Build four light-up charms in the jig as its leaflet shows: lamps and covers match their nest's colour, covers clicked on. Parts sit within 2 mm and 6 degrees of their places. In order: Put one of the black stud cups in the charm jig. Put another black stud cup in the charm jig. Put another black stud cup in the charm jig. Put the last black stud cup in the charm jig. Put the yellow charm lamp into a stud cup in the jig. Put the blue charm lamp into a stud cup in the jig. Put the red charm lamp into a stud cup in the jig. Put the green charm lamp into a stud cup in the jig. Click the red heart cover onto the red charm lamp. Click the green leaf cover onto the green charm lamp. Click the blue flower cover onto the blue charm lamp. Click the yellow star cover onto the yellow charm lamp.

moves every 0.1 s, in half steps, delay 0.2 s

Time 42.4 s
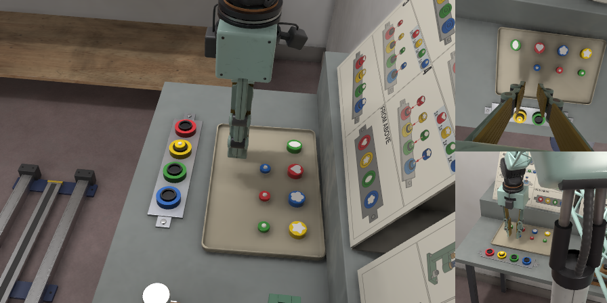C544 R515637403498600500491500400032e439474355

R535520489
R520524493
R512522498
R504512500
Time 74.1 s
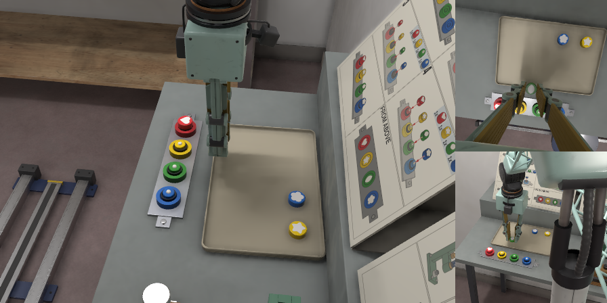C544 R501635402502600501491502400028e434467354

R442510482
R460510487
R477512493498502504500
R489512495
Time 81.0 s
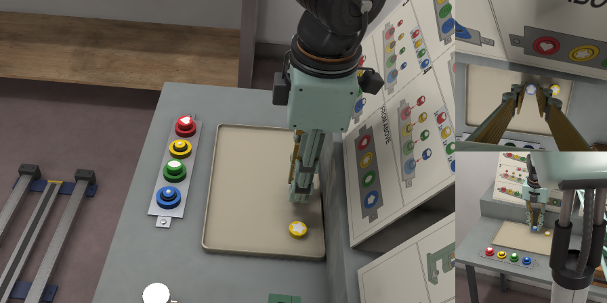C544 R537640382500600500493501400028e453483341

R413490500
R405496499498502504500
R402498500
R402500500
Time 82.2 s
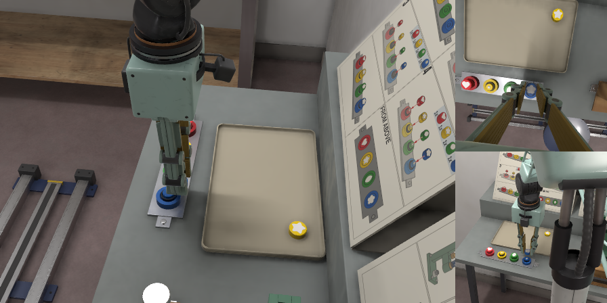C544 R487636381502600500491500400028e429455345

R496506500
hold
hold
hold
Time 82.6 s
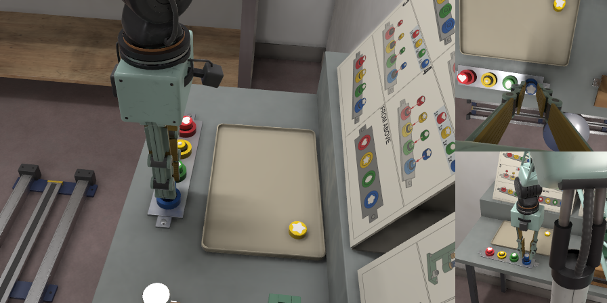C544 R483638381500600500491500400028e428455346

R500510500
R500516500
R500518500
R500512500
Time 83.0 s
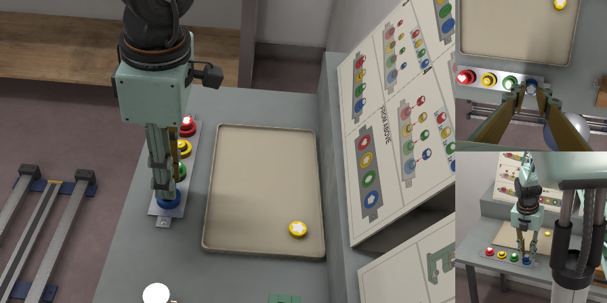C544 R483640381500600500491500400028e429456346

R500510500
R500512500
R500516500
R500518500
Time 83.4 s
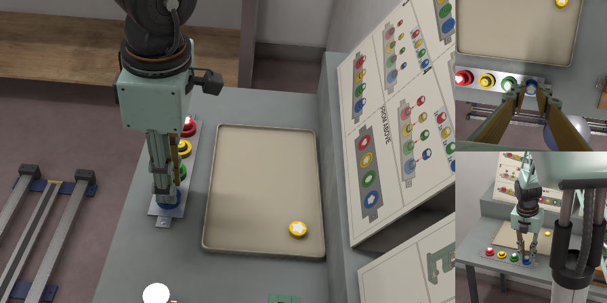C544 R483642381500600500491500400028e430457347

R500518500
R500516500
R500510500
R500506500500500500513
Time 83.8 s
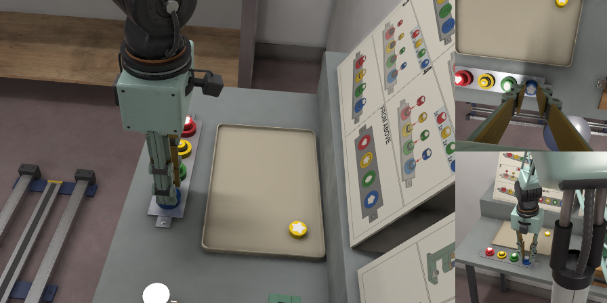C544 R483642381500600500491500400028e430458347

hold
R500504500
hold
hold
hold
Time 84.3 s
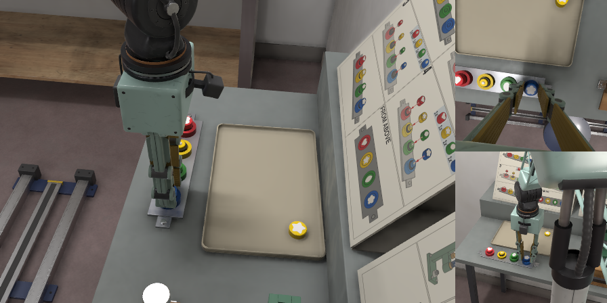C544 R483643381500600500491500400041e431458347

hold
R498486499
R503472499
R515466495
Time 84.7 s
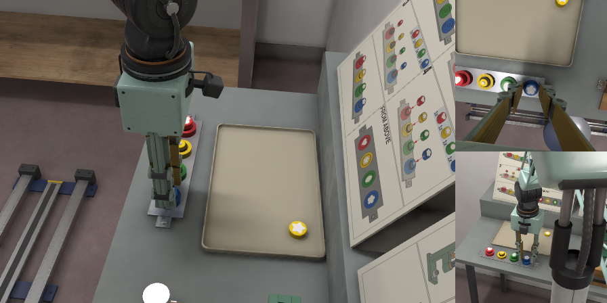C544 R483643381500600500491500400042e430458347

R532474492
R553484483
R569488479
R584496475
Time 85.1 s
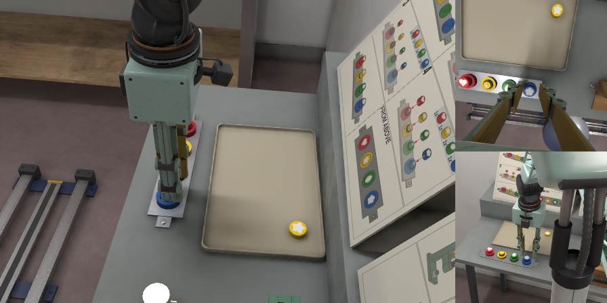C544 R488637380500600500491500400042e429455345

R592498472500498500500
R595498471
R594502472
R594504472
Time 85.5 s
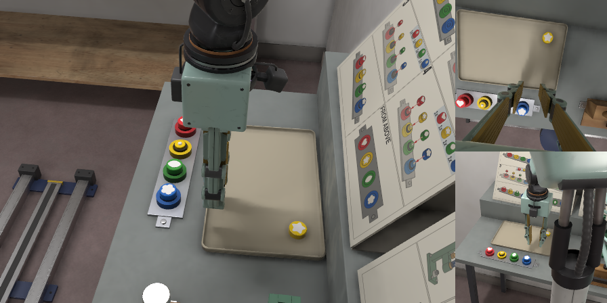C544 R505635375499600500492500400042e437460340

R594506472500498496500
R585508473
R572514478
R555520484
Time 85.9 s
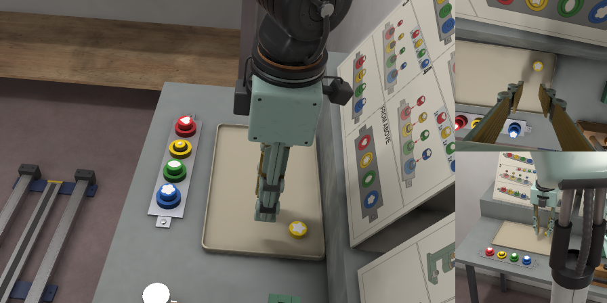C544 R525636369498600500493500400042e447469335

R540524488
R522524494
R512524497
R504514500
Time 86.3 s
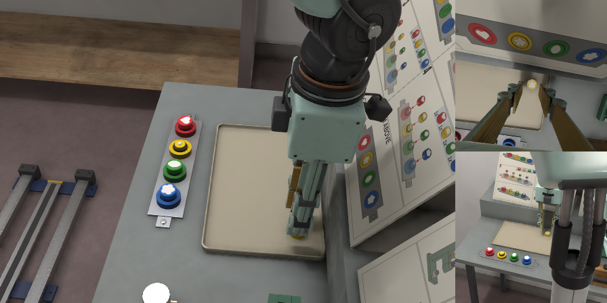C544 R536640366499600500493500400042e454478332

hold
hold
hold
R500510500
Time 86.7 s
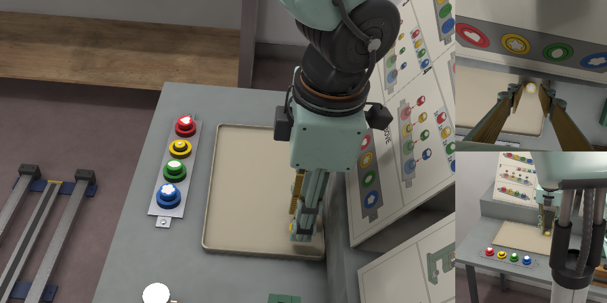C544 R537643366500600500493500400042e455480332

R500518500
R500520500
R500514500
hold
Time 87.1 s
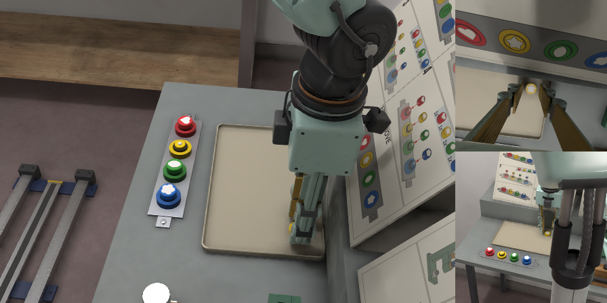C544 R537645366500600500493500400042e455481333

hold
R500498500500500500460
hold
hold
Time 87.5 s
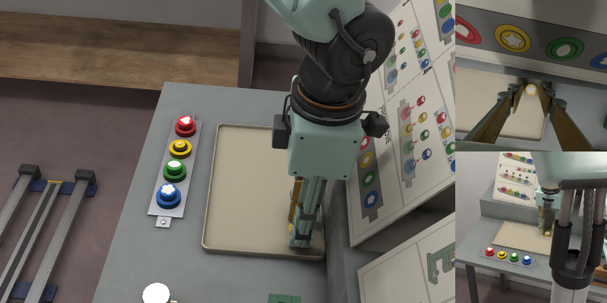C544 R537646366500600500493500400042e456482333

hold
hold
hold
R500480500
R497462501
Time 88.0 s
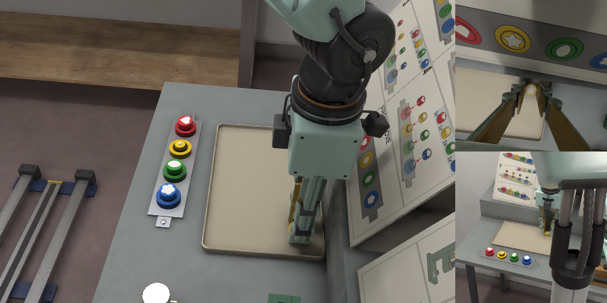C544 R537646366500600500493500400028e456482333

R487452510
R475464522
R458474539
R443482552
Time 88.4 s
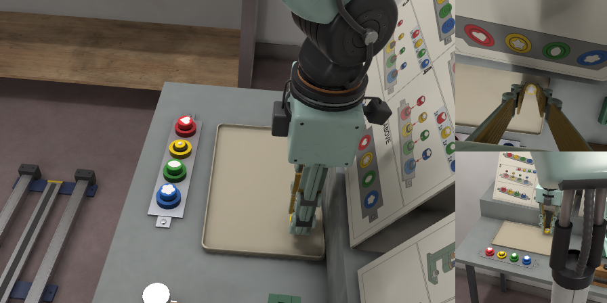C544 R536640367501600500493500400028e453477332

R433490561
R428494567
R426500568
R426500568501502503500
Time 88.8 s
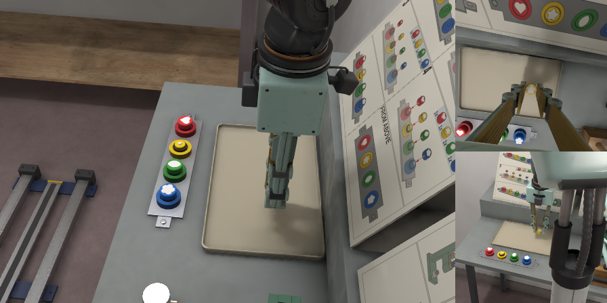C544 R525635377501600500493500400028e446471339

R426500567
R426500568
R426500568
R426500567
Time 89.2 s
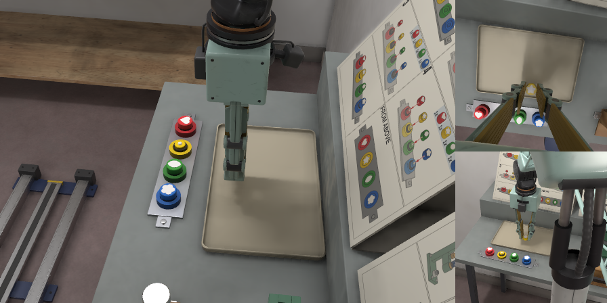C544 R509635391501600499492500400028e437466348

R434504559501502503500
R443506552
R457510540
R469510528
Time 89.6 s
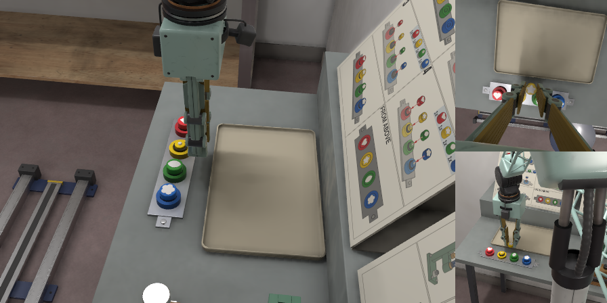C544 R493636404501600499491499400028e429464357

R482512516
R490510509
hold
R500502500
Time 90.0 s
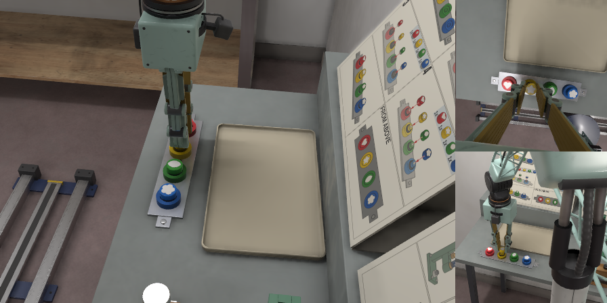C544 R486638410501600499491499400028e426464362

hold
hold
R499506502
R501514503
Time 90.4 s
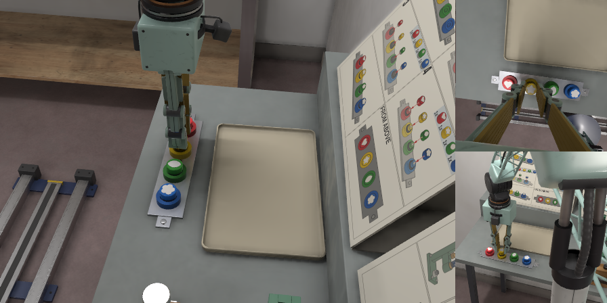C544 R486639411500600500491500400028e426465362

R502518501
R500514500
R500510500
R500512500
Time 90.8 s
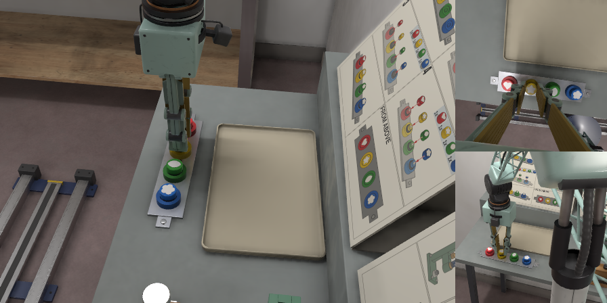C544 R486641411500600500491500400028e427466363

R500516500
R500518500
R500520500
hold
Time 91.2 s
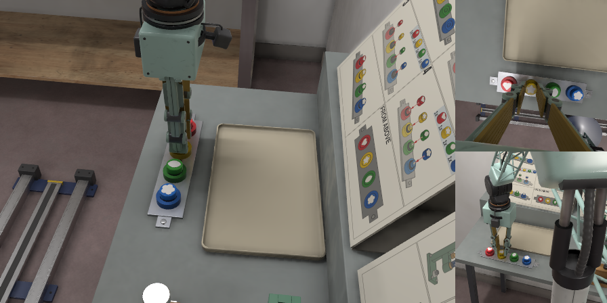C544 R486642411500600500491500400028e427467363

R500512500
R500508500500500500513
hold
R500506500
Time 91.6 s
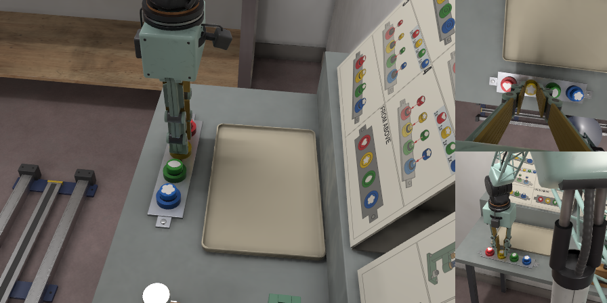C544 R486642411500600500491500400028e427467363

hold
R498498499
hold
hold
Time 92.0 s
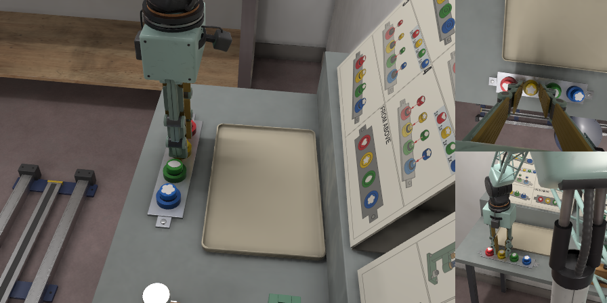C544 R486643411500600500491500400041e428468363

hold
R500482500
R503464499500500500540
R510446496500500500540
R522438490500500500540
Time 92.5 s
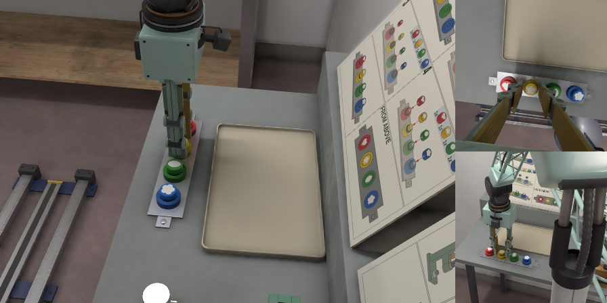C544 R486642411500600500491500400041e427467363

R538434481499500502534
R552434474
R563442468
R562452467
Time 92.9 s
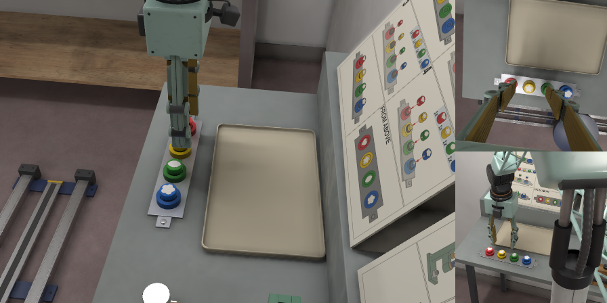C544 R490629409501600500491500400085e425460358

R555462471
R542474478
R528482486
R519492491
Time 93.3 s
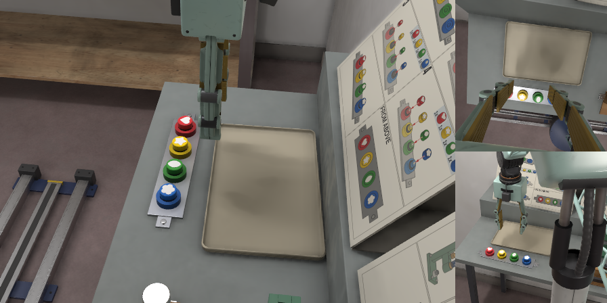C544 R503619403499600500491500400090e428458351

R509498495
hold
hold
hold
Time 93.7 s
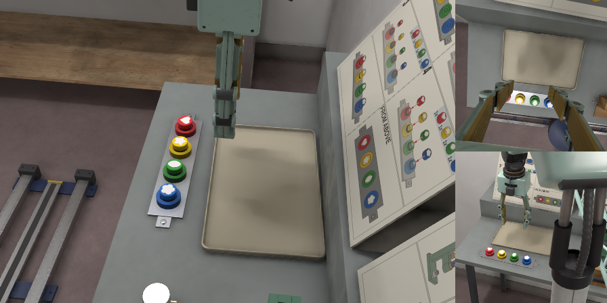C544 R507616401499600500491500400090e430459349

hold
hold
hold
hold
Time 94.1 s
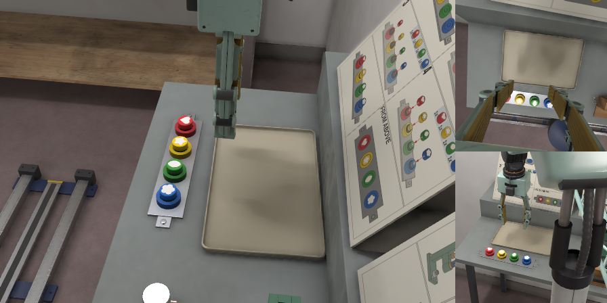C544 R507616401500600500491500400090e430459349

hold
hold
hold
hold
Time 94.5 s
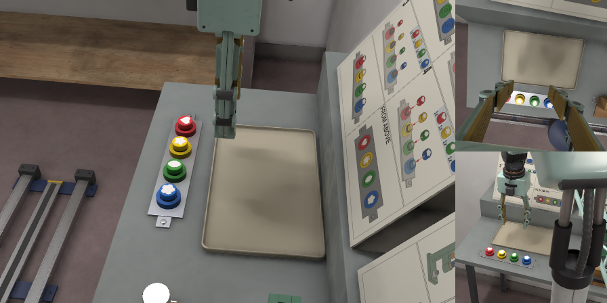C544 R507616401500600500491500400090e430459349

hold
hold
hold
hold
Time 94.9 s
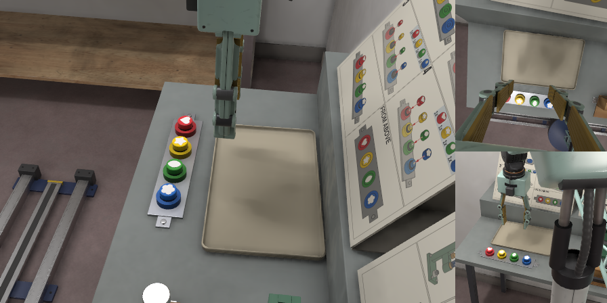C544 R507616401500600500491500400090e430459349

done
